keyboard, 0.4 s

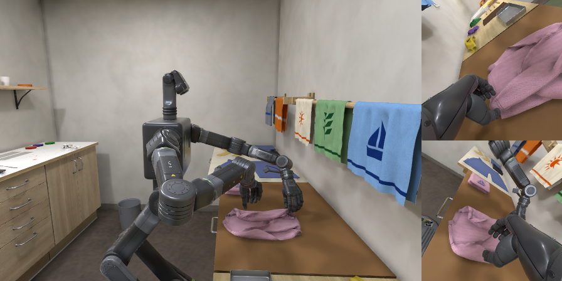R 145 437 977, 4 100 9, 40 -9 91, 38, tips 15 20 124, 21 74 125, 4 73 125, -13 74 121, -28 76 109. L 369 539 1143, 0 100 0, -12 0 99, 31, tips 15 -24 124, 21 -70 126, 4 -70 125, -13 -71 122, -28 -73 109. Base. Camera 1390, 0 18 98, 100 1 0

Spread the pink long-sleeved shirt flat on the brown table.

L> a1 r20 w3 z12 thumb 0 5 0 index 0 -5 0 middle 0 -4 0 ring 0 -4 0 little 1 -4 0
